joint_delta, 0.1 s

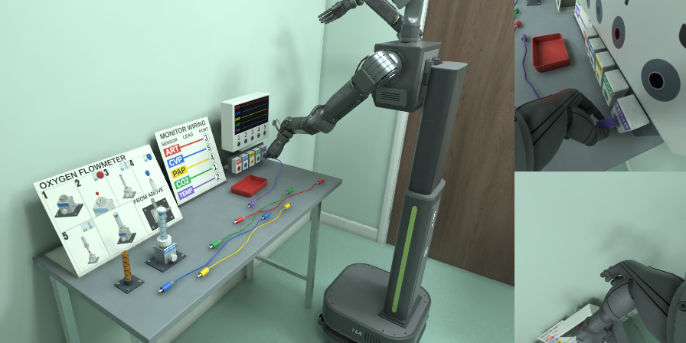R joints 119 67 -78 101 103 -66 107, 522 -225 711, 29 90 -34, 82 -41 -40, 81, tips 13 -10 103, 18 89 104, 3 90 105, -11 90 102, -24 88 86. L joints 40 -1 -51 43 -1 -66 156, 622 74 51, 56 -32 -76, 6 -90 42, 3, tips 11 -29 104, 13 -53 105, 5 -37 53, -9 -36 47, -18 -35 43. Torso joints 885. Base. Camera -407 1519 736, 55 -73 -40, -79 -61 1

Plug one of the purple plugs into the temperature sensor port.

R498499499498500502498500 L517495482471518516505497t505477490i505525489m500500500r500500500l500500500 B500500500
